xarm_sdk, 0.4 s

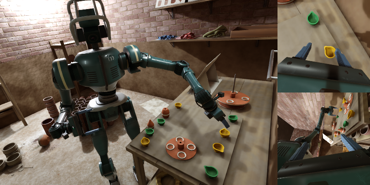R 234 -127 184, 19 98 11, 35 4 -94, 110. L 507 525 94, 13 54 -83, 97 -22 1, 79. Base. Camera 1008 -94 655, -86 28 -43, 37 92 -13
right.set_servo_cartesian([234.4, -127.5, 183.7, -83.4, -19.7, -13.4])
right.set_gripper_position(850)
left.set_servo_cartesian([506.7, 524.9, 93.8, 179.1, -33.6, 77.6])
left.set_gripper_position(609)
base.move(0.0, 0.0, 0.0)

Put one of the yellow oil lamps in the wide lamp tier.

right.set_servo_cartesian([234.4, -127.6, 183.9, -83.3, -19.7, -13.4])
left.set_servo_cartesian([579.2, 439.9, 79.0, 178.7, -29.3, 78.4])
